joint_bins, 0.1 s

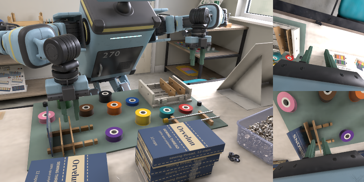R joints 136 58 -95 90 -84 94 -139, 563 -380 89, 0 1 -100, 16 99 1, 22. L joints 142 63 -90 132 97 -91 60, 425 253 126, 16 -3 -99, 16 99 0, 40. Torso joints 265. Base. Camera 1150 -496 454, -78 45 -44, 49 87 2

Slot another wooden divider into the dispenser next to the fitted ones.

126 128 128 127 127 126 127 51 128 128 128 128 128 128 128 94 128 128 128 128
